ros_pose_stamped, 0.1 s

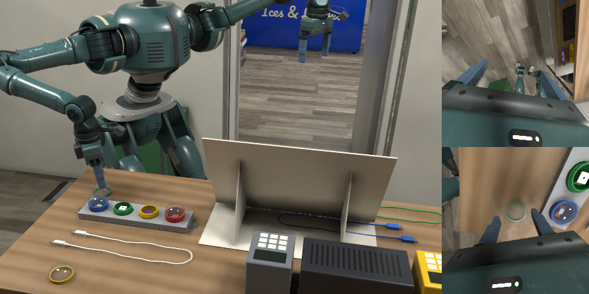R 312 -402 833, 6 13 -99, 90 -44 0, 64. L 499 290 1095, 0 0 -100, 0 -100 0, 110. Base. Camera 1387 -963 1492, -65 62 -43, 69 73 1
right_pose: {position: {x: 0.3120, y: -0.4024, z: 0.8335}, orientation: {x: -0.846, y: -0.528, z: -0.061, w: 0.039}}
right_gripper: {position: 0.0642}
left_pose: {position: {x: 0.4995, y: 0.2901, z: 1.0949}, orientation: {x: 1.000, y: 0.001, z: 0.000, w: 0.000}}
left_gripper: {position: 0.1100}
base: {forward: 0.0000, left: 0.0000, turn_left: 0.000}

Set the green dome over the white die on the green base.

right_pose: {position: {x: 0.3120, y: -0.4024, z: 0.8145}, orientation: {x: -0.846, y: -0.528, z: -0.061, w: 0.039}}
left_pose: {position: {x: 0.4996, y: 0.2901, z: 1.0949}, orientation: {x: 1.000, y: 0.001, z: 0.000, w: 0.000}}
base: {forward: -0.0001, left: -0.0001, turn_left: 0.000}
